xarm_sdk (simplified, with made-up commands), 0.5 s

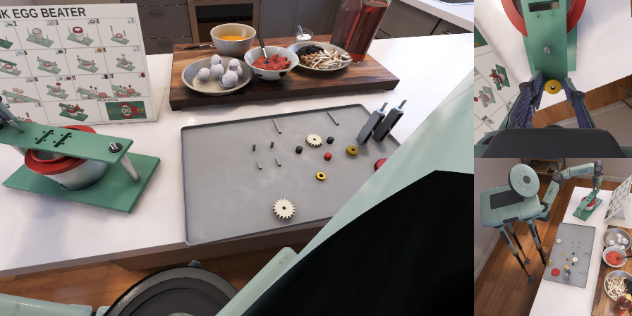R 782 124 150, 0 0 -100, -53 85 0, 38. Base. Head -40 50. Camera 215 -49 421, 49 -41 -77, -64 -76 0
arm.set_servo_cartesian([782.3, 124.1, 149.9, 180.0, 0.0, -148.2])
arm.set_gripper_position(269)
base.move(0.0, 0.0, 0.0)
head.move(-40.1, 50.5)

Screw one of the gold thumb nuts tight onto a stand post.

arm.set_servo_cartesian([786.7, 120.8, 150.4, 179.9, 0.1, -84.6])
base.move(0.0, -0.1, 0.0)
